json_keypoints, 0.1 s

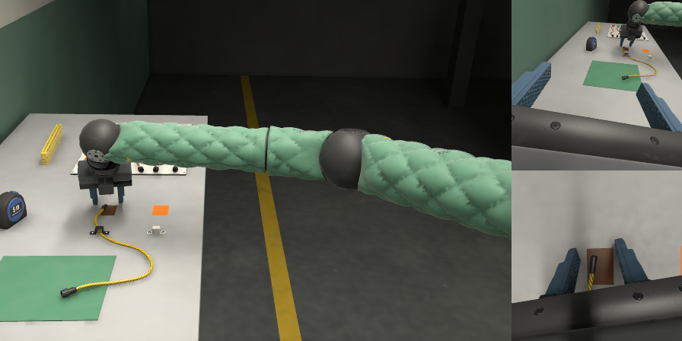R 1105 -198 24, 40 -28 -87, -57 -82 0, 46. L 711 319 193, 80 -59 -11, -60 -77 -19, 110. Camera 83 475 629, 59 -69 -41, -75 -66 3
{"right": {"points": [1056.8, -163.7, 128.2, 1124.2, -170.7, 23.8, 1086.3, -224.6, 23.9]}, "left": {"points": [615.0, 390.5, 207.1, 671.5, 269.1, 180.8, 749.9, 369.8, 205.7]}}

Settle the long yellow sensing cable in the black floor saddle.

{"right": {"points": [1046.4, -149.5, 135.2, 1115.5, -155.9, 30.4, 1069.3, -214.8, 30.3]}, "left": {"points": [614.7, 390.7, 207.2, 671.2, 269.3, 180.9, 749.6, 369.9, 205.8]}}
